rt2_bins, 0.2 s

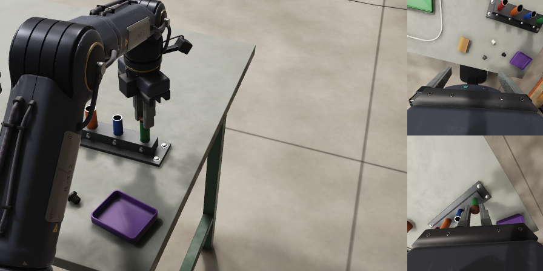R 610 -249 92, 0 0 -100, -70 -72 0, 20. L 446 12 253, 0 0 -100, 0 -100 0, 110. Camera -184 -447 776, 74 7 -67, 14 -99 5

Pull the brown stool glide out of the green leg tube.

0 128 128 129 126 129 98 255 128 128 128 128 128 128 0
